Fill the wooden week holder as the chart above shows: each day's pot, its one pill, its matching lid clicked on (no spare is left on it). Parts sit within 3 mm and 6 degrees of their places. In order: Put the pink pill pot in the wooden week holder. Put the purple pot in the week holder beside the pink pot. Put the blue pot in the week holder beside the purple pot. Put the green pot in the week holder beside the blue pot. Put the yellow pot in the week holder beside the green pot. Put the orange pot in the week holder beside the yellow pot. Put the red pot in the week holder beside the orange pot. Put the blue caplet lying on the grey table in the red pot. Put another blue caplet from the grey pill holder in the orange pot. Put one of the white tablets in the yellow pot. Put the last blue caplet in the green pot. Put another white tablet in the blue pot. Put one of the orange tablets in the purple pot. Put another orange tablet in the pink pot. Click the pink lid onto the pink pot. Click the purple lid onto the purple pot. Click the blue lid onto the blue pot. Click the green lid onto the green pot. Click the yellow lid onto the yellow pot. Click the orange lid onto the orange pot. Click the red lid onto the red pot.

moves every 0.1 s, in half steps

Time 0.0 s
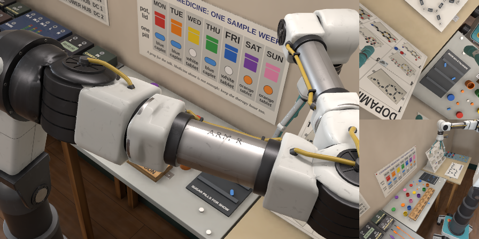C543 R575681423500600500415500553175t500404700i583548700m417548700e553609333

R496496499
B500505500
B501517501
R494496501 B503533502
B504547503
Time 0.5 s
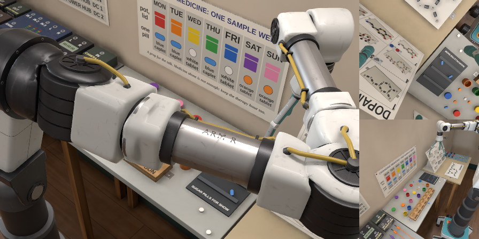C543 R569682427499600500415499552175t500404700i583548700m417548700e549609338

B504556504
B504557504
B504551504
B503539503
B502523502
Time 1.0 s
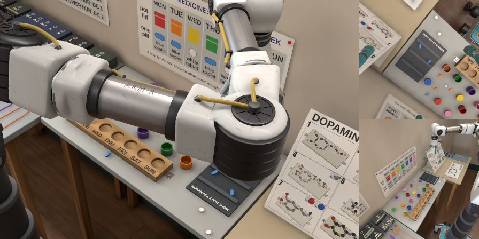C543 R544679447501600499414501551175t500404700i583548700m417548700e527609355

hold
hold
hold
hold
hold
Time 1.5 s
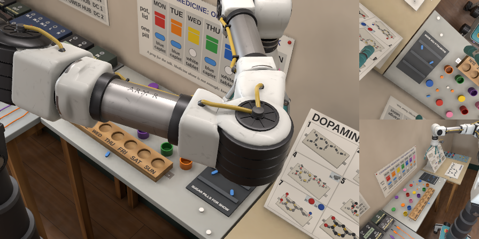C543 R548681445499600500414499551175t500404700i583548700m417548700e526609355

hold
hold
hold
hold
hold
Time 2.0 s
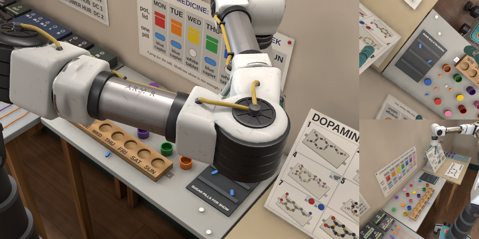C543 R545680446500600500414500551175t500404700i583548700m417548700e526609357

R498498498 B500500500
R496498501
R493500507500504500500
R489504516500508500500
R484512527500516500500
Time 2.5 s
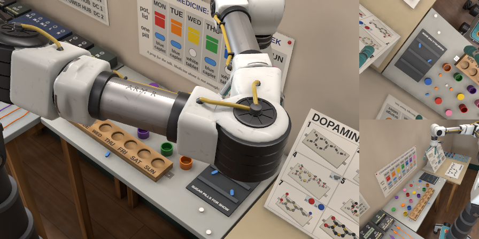C543 R545681447500600500415500553175t500404700i583548700m417548700e526609357

R480518539500522502500
R471524551500530502500
R465528562500536502500
R456534575500542502500
R449538584498546502500e520524573
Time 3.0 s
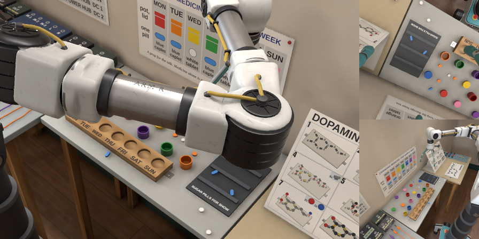C543 R539687459498600500429499570175t500404700i583548700m417548700e529613366

R441542592498550502500
R431544598498556502500
R422546603498560502500
R414548605498564502500e508536604
R405548606498564500500e503534609
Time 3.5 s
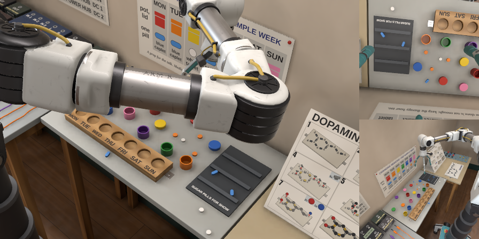C543 R526696478496600498461500592175t500404700i583548700m417548700e532620386

R399548606498566500500e498530612
R393544605498568498500e491532615
R386542600498568498500e485532613
R383540595498568498500e480532612
R380540588498564498500e474532611
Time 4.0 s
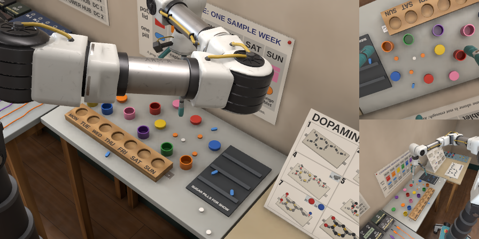C543 R505705498497600498505503600175t500404700i583548700m417548700e531626409

R379536584501562496500e471526604
R381532576501560496500e468522600
R384528569501558496500e465520591
R390524560501554496500e463520584
R400520551503548496500e465516575
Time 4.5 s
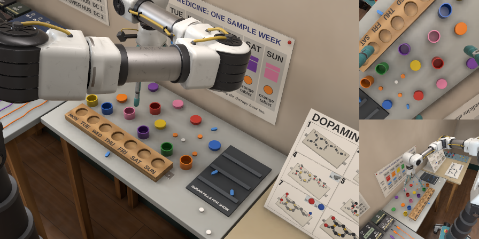C543 R484712513499600498543502590175t500404700i583548700m417548700e524631430

R408518543503542496500e467516563
R417514536502536498500e469514555
R431510529502530498500e473510545
R442508523502524498500e479508533
R458506516502518498500e485506524
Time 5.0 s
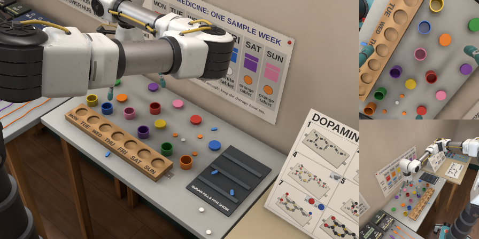C543 R469715519500600499562501578175t500404700i583548700m417548700e518633441

R472502509502512498500e491502515
hold
R491498502
hold
hold
hold
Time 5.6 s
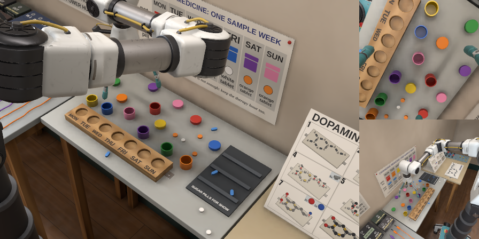C543 R467715520500600500565500576175t500404700i583548700m417548700e516633444

hold
hold
R496496497
R495496497
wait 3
R498500500t500503500i497499500m503499500
R498504500t500509500i492496500m508496500
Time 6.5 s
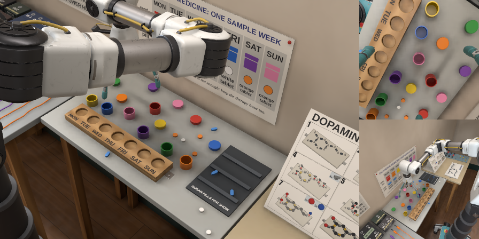C543 R467715520500600500565500576175t500406700i581547700m419547700e516633444

R498510500t500512500i490494500m510494500
R496514499t500511500i491494500m509494500
R496518499t500511500i491494500m509494500
R496520499t500511500i491495500m509495500
R496526497t500511500i490495500m510495500
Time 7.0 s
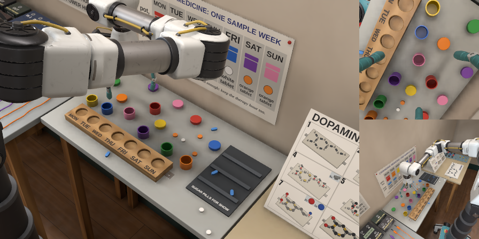C543 R467718520500600500565500576137t500426700i565538700m435538700e516635444

R496530499t500511500i490495500m510495500
R496534499t500511500i490494500m510494500
R498534500t500511500i491494500m509494500
R498536498t500511500i490494500m510494500
R496536497500500500500t500511500i490494500m510494500
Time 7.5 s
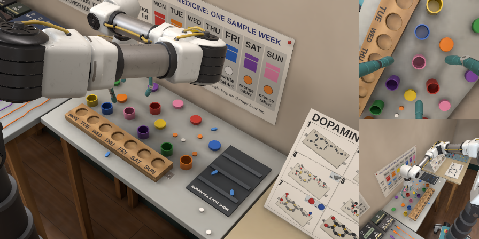C543 R467725520500600500565500576102t500444700i550529700m450529700e515638443

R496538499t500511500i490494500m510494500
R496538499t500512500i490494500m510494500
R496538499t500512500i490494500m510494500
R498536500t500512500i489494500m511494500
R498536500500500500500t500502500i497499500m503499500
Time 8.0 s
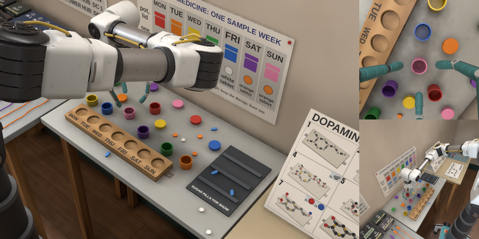C543 R467733520500600500565500576065t500462700i534519700m466519700e513642443

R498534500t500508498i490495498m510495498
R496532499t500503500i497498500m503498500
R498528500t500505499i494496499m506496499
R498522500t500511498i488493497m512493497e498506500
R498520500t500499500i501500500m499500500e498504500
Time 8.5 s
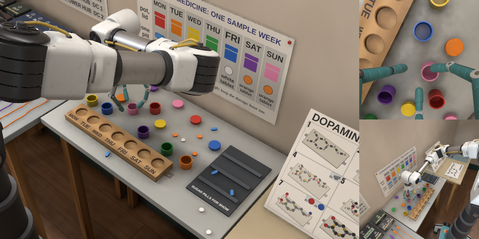C543 R467739520500600500565500576040t500472698i523513697m477513697e512645443

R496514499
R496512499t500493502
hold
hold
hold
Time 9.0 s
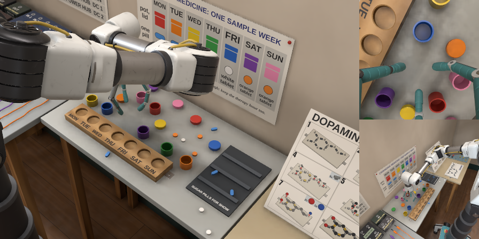C543 R466741520500600500565500576056t500466700i530517699m470517699e511646443

hold
R500474502
R502452509
R518440540
R532448574
R544474605e465476562
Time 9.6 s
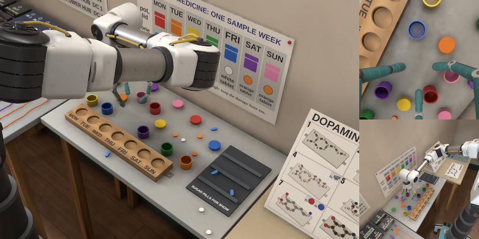C543 R469734525500600500565500576056t500466700i530517699m470517699e511643446

R547506611e451490570
R536536587e452506556
R522554551
R510544520
R503526507
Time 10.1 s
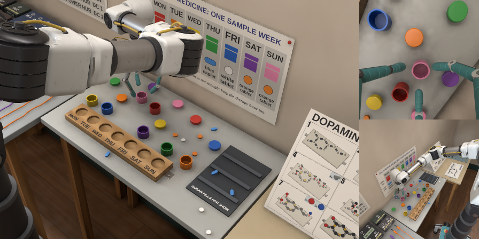C543 R476740540499600499565501576056t500466700i530517699m470517699e503643456

hold
hold
hold
hold
R496518499t500506500i496498501m504498501
R496534499t500512500i491495501m509495501
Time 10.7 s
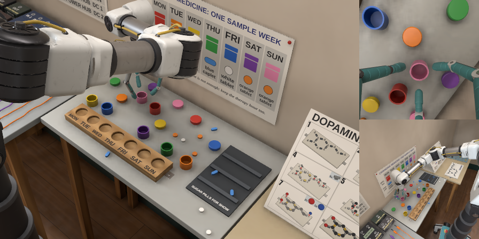C543 R476742540500600500565500576054t500467700i529517699m471517699e503644456

R496536499t500512500i490494500m510494500
Rt500501499i498499499m502499499
R498508500t500506499i492496498m508496498
Rt500512496i485492495m515492495
Rt500519495i477487493m522487493
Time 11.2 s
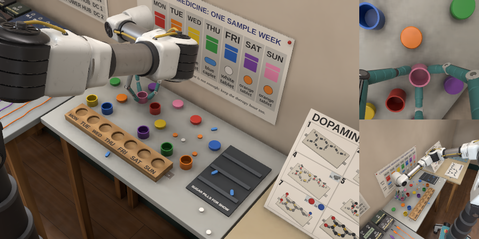C543 R476746540500600500565500576033t500478699i520512699m480511699e501647456

Rt500516495
Rm521488493
hold
Ri479488492
hold
R498494500
R498474500
R499448494
R502424472
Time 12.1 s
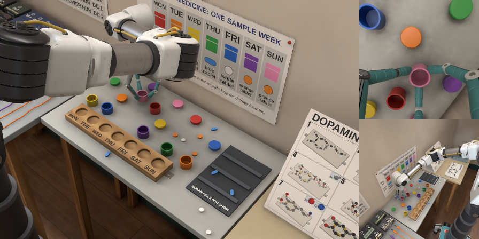C543 R476744540500600500565500576032t500479699i520511699m480511699e502646456

R507414442e561460451
R515430407m522489492e576462424
R522454382
R526480362
R527490356
